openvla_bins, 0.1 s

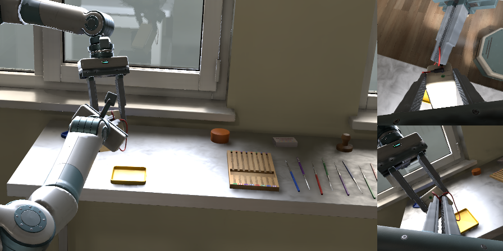R -198 -9 1647, 10 -10 99, 80 60 -2, 6. L -210 -16 1688, 13 99 -5, -92 10 -38, 60. Camera 786, 6 -94 -35

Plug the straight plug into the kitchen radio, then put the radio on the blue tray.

127 129 131 128 128 128 1 128 128 128 128 128 128 99
